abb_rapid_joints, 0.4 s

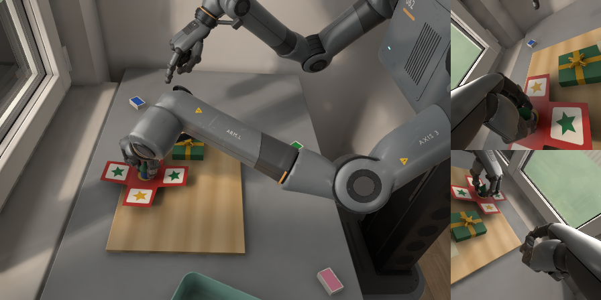R joints 28 15 -10 106 25 -91 1, 614 -155 136, -1 1 -100, 90 44 0, 0, tips 35 78 94, 30 110 121, 6 40 65, -13 37 60. L joints 46 26 -26 69 61 -70 -32, 697 128 52, 0 -1 -100, -56 83 -1, 16, tips 17 -30 123, 25 -62 124, 6 -64 123, -14 -43 57. Torso joints 572. Base. Camera 570 688 653, -6 -72 -69, -100 3 6
T_ROB_R: MoveAbsJ [27.8,14.7,-9.8,106.1,24.9,-91.2,0.7], vmax, fine, tool0;
T_ROB_R: g_MoveTo 0.0;
T_ROB_R: Set_thumb [35.4,77.7,94.2];
T_ROB_R: Set_index [29.5,110.3,120.8];
T_ROB_R: Set_middle [5.6,40.5,64.7];
T_ROB_R: Set_ring [-13.0,37.4,59.6];
T_ROB_L: MoveAbsJ [45.9,25.9,-25.6,69.4,61.0,-69.6,-32.0], vmax, fine, tool0;
T_ROB_L: g_MoveTo 16.3;
T_ROB_L: Set_thumb [17.1,-30.3,122.9];
T_ROB_L: Set_index [24.9,-62.4,123.7];
T_ROB_L: Set_middle [5.6,-63.7,123.4];
T_ROB_L: Set_ring [-13.6,-43.2,56.5];
Set_torso [572.3];
Set_base [0.0,0.0,0.0];

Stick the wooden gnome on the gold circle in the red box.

T_ROB_R: Set_thumb [35.3,77.6,94.1];
T_ROB_R: Set_index [30.0,110.1,120.9];
T_ROB_R: Set_middle [5.6,40.5,64.6];
T_ROB_R: Set_ring [-12.8,37.1,59.6];
T_ROB_L: MoveAbsJ [35.8,32.7,-21.9,90.0,64.1,-77.3,-31.0], vmax, fine, tool0;
T_ROB_L: g_MoveTo 1.6;
T_ROB_L: Set_thumb [18.1,-45.5,118.3];
T_ROB_L: Set_index [24.1,-56.0,121.5];
T_ROB_L: Set_middle [5.6,-55.5,120.1];
T_ROB_L: Set_ring [-13.5,-43.3,56.5];
Set_base [-0.3,0.0,0.0];
